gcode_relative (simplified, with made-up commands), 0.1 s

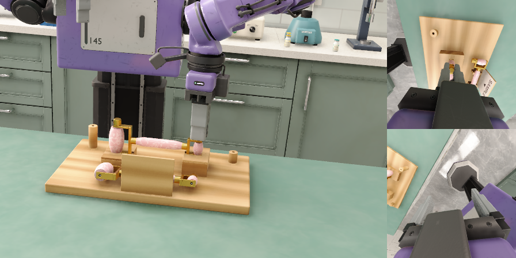R 290 -83 255, 0 0 -100, -72 -70 0, 94. L 564 233 95, 0 0 -100, 99 -16 0, 13. Camera 1467 229 437, -94 -1 -35, -4 100 7

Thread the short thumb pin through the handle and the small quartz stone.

T2 G91 G1 X0.0 Y0.0 Z0.0 A0.2 B0.2 C-12.3 S0.0
